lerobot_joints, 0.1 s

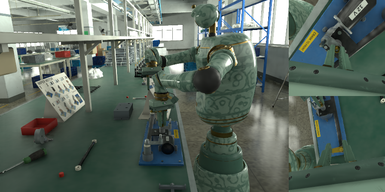R joints 84 22 -73 111 110 -87 21, 408 57 228, -1 54 -84, 100 1 0, 28. L joints 78 71 -86 132 106 -100 -147, 351 290 104, 0 0 -100, 87 50 0, 12. Torso joints 317. Base. Camera 332 1311 500, 9 -96 -25, -100 -9 -4
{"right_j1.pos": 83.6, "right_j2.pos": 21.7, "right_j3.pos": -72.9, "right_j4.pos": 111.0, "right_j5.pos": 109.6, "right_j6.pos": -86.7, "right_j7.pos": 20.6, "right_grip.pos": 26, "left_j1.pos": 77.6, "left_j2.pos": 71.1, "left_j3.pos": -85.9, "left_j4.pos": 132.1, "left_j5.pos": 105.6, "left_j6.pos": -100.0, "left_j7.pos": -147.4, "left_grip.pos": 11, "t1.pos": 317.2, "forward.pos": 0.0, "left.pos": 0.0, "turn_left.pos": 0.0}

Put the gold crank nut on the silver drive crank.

{"right_j1.pos": 83.5, "right_j2.pos": 21.8, "right_j3.pos": -72.9, "right_j4.pos": 110.9, "right_j5.pos": 109.6, "right_j6.pos": -86.7, "right_j7.pos": 20.5, "right_grip.pos": 26, "left_j1.pos": 76.5, "left_j2.pos": 70.9, "left_j3.pos": -84.5, "left_j4.pos": 132.0, "left_j5.pos": 106.0, "left_j6.pos": -100.7, "left_j7.pos": -164.7, "left_grip.pos": 0, "t1.pos": 317.1, "forward.pos": 0.0, "left.pos": -0.1, "turn_left.pos": 0.0}
